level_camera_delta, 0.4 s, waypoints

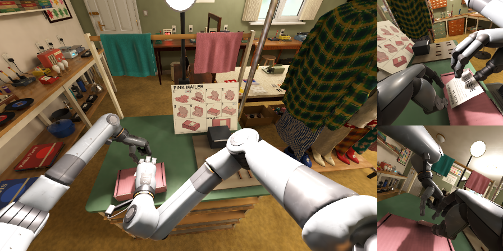R -183 530 300, -24 79 57, 7 -57 82, 29, tips 17 23 124, 25 68 125, 6 68 124, -15 69 121. L -212 563 368, 11 90 -41, -93 -5 -37, 14, tips 17 -25 123, 25 -67 124, 6 -44 75, -13 -40 67. Base. Head -6 43. Camera 1454, 0 68 73, 100 0 0

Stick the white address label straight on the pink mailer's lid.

R501524493499499501499t500500500i500500501r500500500 L500500500500500500501t500500500i500500500m500500500r500500500 B500500500 E501500
